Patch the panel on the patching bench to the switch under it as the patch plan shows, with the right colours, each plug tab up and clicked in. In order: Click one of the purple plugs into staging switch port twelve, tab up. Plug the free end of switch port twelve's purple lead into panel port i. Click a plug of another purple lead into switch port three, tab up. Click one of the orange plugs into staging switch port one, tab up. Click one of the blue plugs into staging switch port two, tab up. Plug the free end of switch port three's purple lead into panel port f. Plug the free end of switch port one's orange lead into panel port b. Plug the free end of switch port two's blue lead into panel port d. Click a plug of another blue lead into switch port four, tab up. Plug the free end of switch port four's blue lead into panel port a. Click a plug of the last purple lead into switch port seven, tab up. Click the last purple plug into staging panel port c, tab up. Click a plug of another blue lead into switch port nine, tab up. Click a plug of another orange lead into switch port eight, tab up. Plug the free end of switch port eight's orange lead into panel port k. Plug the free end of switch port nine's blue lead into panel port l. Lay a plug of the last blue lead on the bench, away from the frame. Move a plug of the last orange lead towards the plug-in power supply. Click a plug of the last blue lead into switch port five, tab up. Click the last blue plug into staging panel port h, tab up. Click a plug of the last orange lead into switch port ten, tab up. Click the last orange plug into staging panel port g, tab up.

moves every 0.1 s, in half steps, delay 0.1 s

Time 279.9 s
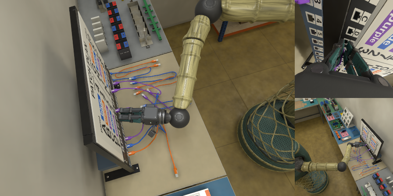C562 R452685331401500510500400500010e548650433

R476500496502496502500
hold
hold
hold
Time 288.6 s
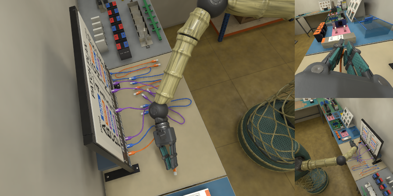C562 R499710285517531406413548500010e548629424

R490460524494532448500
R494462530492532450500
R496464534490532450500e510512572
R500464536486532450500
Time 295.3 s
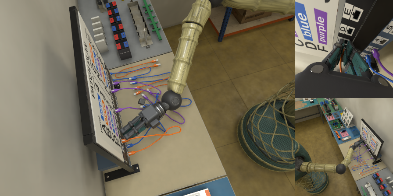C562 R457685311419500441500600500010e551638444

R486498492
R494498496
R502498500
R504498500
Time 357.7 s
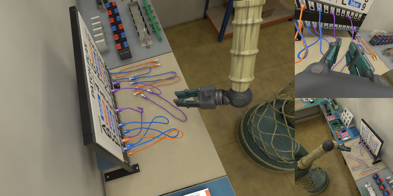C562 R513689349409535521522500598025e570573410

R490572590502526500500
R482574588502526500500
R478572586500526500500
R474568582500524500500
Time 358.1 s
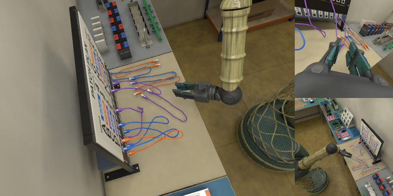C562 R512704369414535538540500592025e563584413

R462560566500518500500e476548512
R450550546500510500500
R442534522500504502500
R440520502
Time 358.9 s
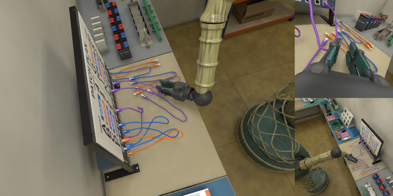C562 R491720383420535549553500585025e556599416

R464498482
R478498488
R490498494
hold
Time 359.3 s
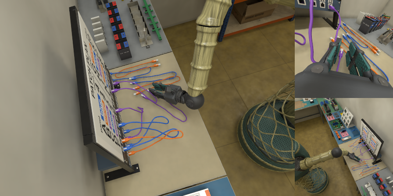C562 R482720379420535549553500585025e555601413

hold
hold
hold
R502510502502502500500
R502524502502506500500e494516482
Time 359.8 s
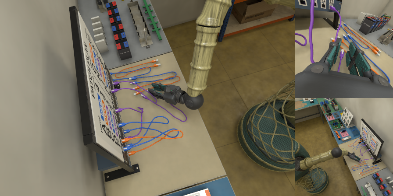C562 R482720379420535549552500585025e555601413

R502532502
R500530502
R496518508500502500500
R492508506
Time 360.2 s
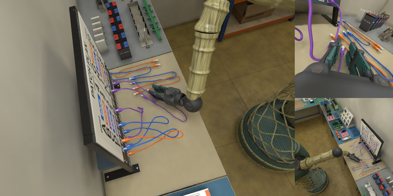C562 R482725380421534551555500584025e553605410

R492502504
R494500502
R496498504
R498498502
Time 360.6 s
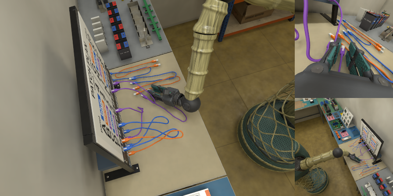C562 R481727381422534552555500583025e553607411

hold
hold
hold
R500498500500500500475
hold
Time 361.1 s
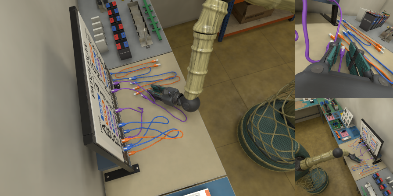C562 R480727381422534552555500583025e553607411

hold
hold
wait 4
R506494500
R516486500
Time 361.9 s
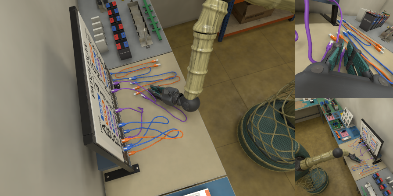C562 R480727381422534552555500583013e553606411

R540478496500498500500
R566474490500496500500
R588474478500494502500
R602478464500492502500e512470480
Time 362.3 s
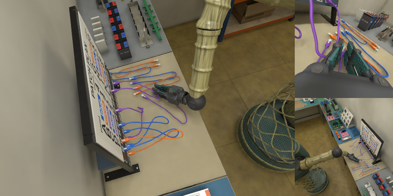C562 R491722380421534550553500585013e555600412

R596482444502492500500e510478458
R582484424502492500500e508484442
R570486406500492500500e508492428
R564488394500490500500
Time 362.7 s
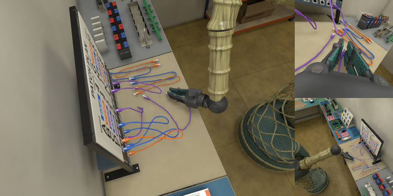C562 R508719369418534545548500588013e557597405

R560488390500490500500
R560488390500490502500
R560486390500490502500
R558486392500490500500e522500416
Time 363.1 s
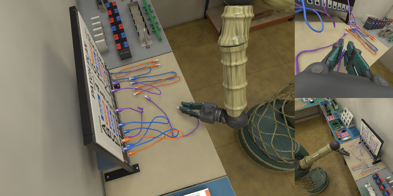C562 R521716346415534540542500591013e559597389

R554486400500488500500
R544484414500484500500
R518482454500474500500
R488478500500466500500
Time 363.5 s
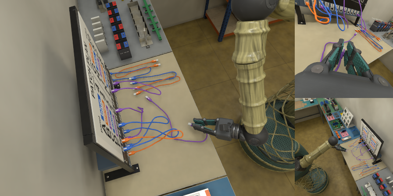C562 R533713323410533530531500595013e564595373

R464472540500456500500
R448468560498450500500e506436612
R442468568498448500500
R442468570500448500500
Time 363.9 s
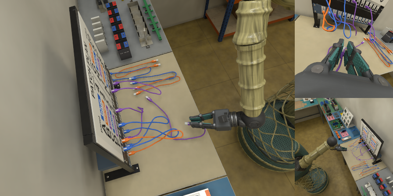C562 R524707331405533499499500600013e565583394

R442468572500448500500e514458658
R440470572500450500500e520468662
R434472568500460500500e524482652
R422474558500472500500e520498632
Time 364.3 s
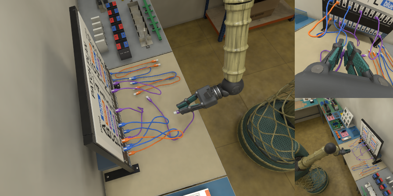C562 R512700346412532466463500593013e569576426

R406476544500494500500e506520602
R394480532500514500500e496520544
R388486520500524500500e490512486
R390490508500526502500e486508452
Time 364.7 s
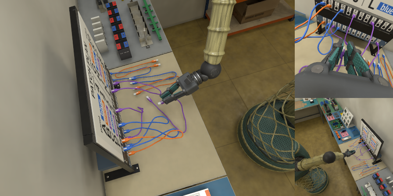C562 R494696355413532462460500592013e570579439

R402502494500520502500e478516442
R412516480500512500500e472528444
R418524470e470536448
R424526466e472542452
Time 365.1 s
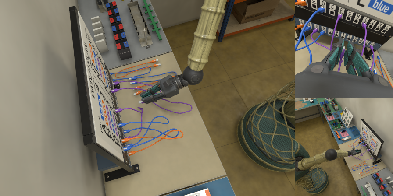C562 R470697354409532475473500596013e564585427

R434522468e476538460
R446518476e480534468
R464512486e486524478
R478506492500500502500
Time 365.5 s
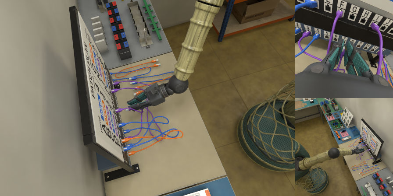C562 R457702348409532475474500596013e560591420

hold
R498500498
hold
hold
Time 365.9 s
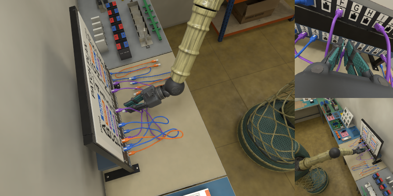C562 R455702347408531475474500596013e559593419

hold
R500498500
hold
R500498502
hold
R502500498
hold
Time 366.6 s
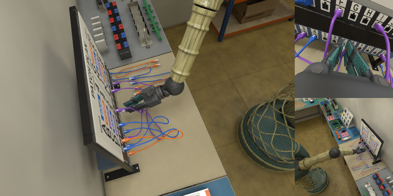C562 R454702348408531475474500596013e559593420

hold
hold
R500498498
hold
hold
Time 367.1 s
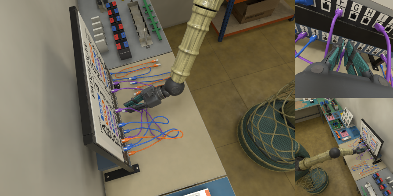C562 R454702347408531475474500596013e559593419

R502500498
hold
R498498498500500498500
R494498496500500496500
R492498494
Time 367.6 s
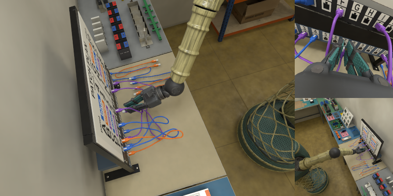C562 R454702347409532475474500596013e559593419

R492498496
R492498498
R490498496
R490500496
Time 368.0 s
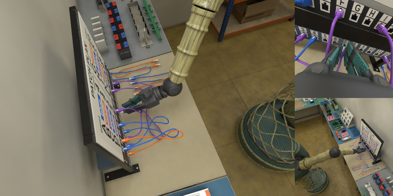C562 R452702346409533475474500596013e559593418

R490500496
R490498496
R488496496
R486498494500502502500
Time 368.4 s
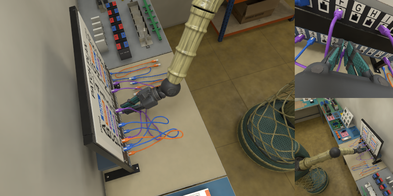C562 R451702346409534475474500596013e558593417

hold
hold
hold
R498498498
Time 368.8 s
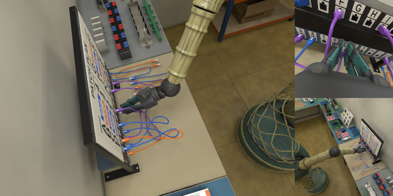C562 R451702346409535476474500597013e559593416

R508498500e500498502
R512500502
R510498502
R504498504
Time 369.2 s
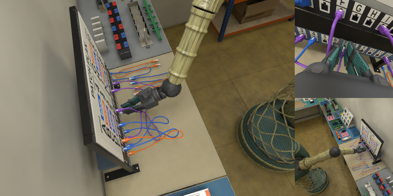C562 R452702346409533476474500597013e559593417

hold
hold
hold
hold
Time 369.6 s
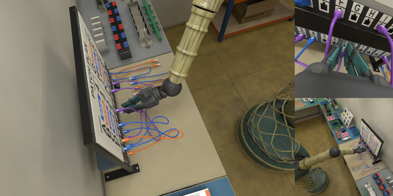C562 R452702347409533476474500597013e559593417

R500498502
R498498502500500498500
R498498500
R496498498
R494498496
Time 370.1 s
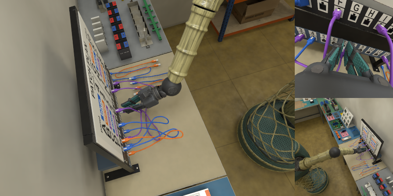C562 R451702347409534476474500597013e559592418

R490500496
R490500496
R490500496
hold
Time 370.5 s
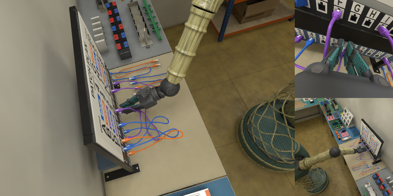C562 R450702346409534476474500597013e558593417

hold
R492500498
R488500496
R488500496
R490500498
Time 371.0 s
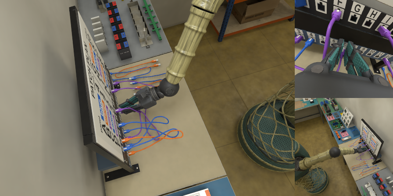C562 R449702346409535476474500597013e558594417

R492500498500500502500
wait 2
R484500496496500502500
R478502496
R476504494502500502500
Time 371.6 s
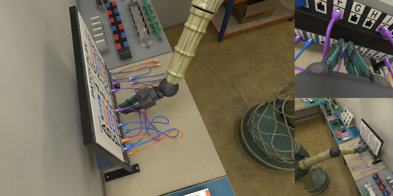C562 R449702346410535475474501597013e558594417

R476506492508500506500e498504468
hold
R476504492498500506500
R476504494494500502500
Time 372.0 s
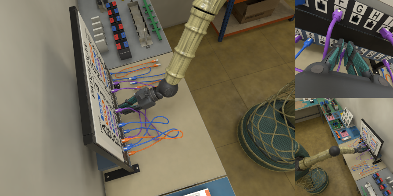C562 R448702346410536477474498597013e558593414

R474504494492500502500
R474506492
R472506492500500506500
hold
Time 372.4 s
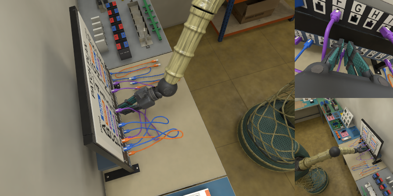C562 R448702345410536476474501597013e558594415

hold
hold
R488502498
R500502500
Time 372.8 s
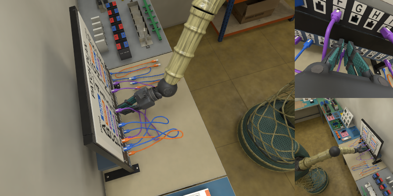C562 R448702345410536476474500597013e558594414

R504500502
R504500502
hold
hold
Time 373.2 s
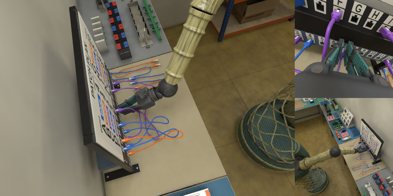C562 R448702345409534476474500597013e558594416

R502500502500500500512
hold
hold
hold
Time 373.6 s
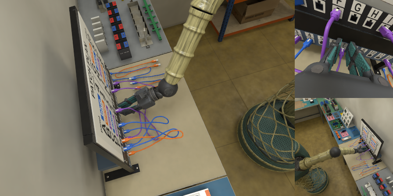C562 R448703346409534476474500597025e558594416

hold
R502498496
hold
hold
hold
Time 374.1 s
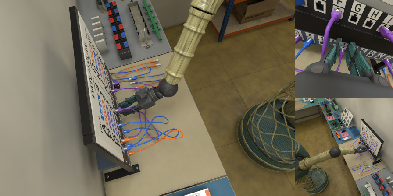C562 R448703346409534476474500597025e558594416

hold
hold
R500500500
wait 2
R500498500
hold
R504498500
R516498504
R524496508e506488506
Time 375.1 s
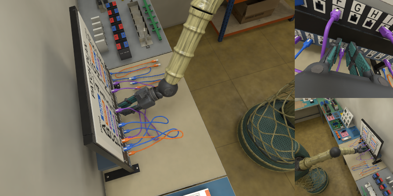C562 R448703346409534476474500597025e558594417

R518496506
hold
hold
R500500500
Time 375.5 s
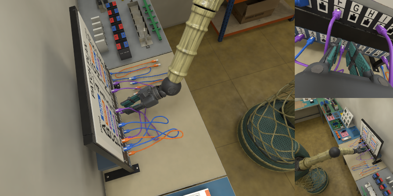C562 R451702347409534476474500597025e559592417

hold
hold
R502500498500500500475
hold
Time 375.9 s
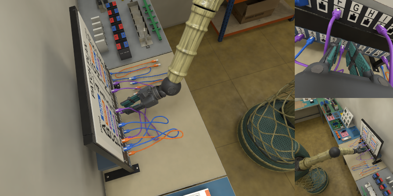C562 R451702347409534476474500597025e559592417

hold
R500498500
hold
hold
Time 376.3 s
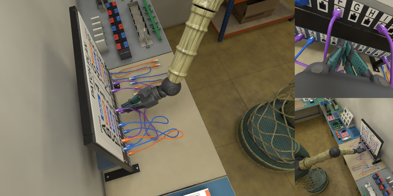C562 R451702347409534476474500597004e559592418

R494498498
R486498496
R482498496
R476498494
R470500492
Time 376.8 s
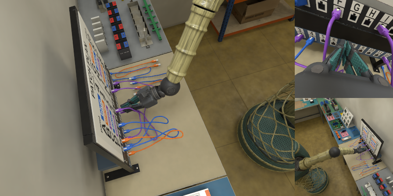C562 R450702347410536476474500597003e559593417

R468500490
R472502492
hold
hold
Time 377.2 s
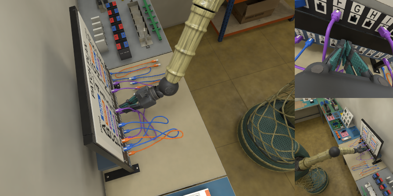C562 R449702346410537476474500597004e559593416

R486502498
R498502500e498504502
R500502502
hold
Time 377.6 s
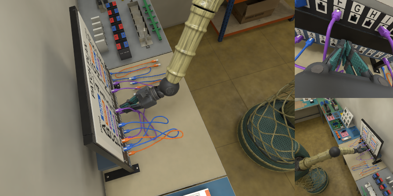C562 R450702346410536476474500597004e559592416

R494502502
hold
hold
R494500500500500502521
